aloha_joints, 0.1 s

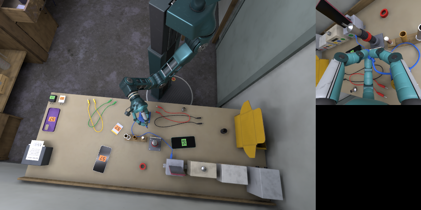R joints 114 35 100 91 -91 125, 103 -499 193, 67 -40 -63, -64 12 -76, 3, tips 0 -9 151, 9 5 151, -10 6 151. Torso joints 569. Base. Camera 250 -596 1072, -17 25 -95, 80 59 1
[1.989, 0.614, 1.742, 1.592, -1.588, 2.173, 0.02, 0.000, -0.009, 0.151, 0.009, 0.005, 0.151, -0.010, 0.006, 0.151, 0.569, 0.000, 0.000, 0.000]

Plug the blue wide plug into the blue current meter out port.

[1.907, 0.485, 2.035, 1.469, -1.548, 2.194, 0.02, -0.001, -0.002, 0.147, -0.015, -0.003, 0.135, 0.014, -0.002, 0.135, 0.569, 0.000, 0.000, 0.000]
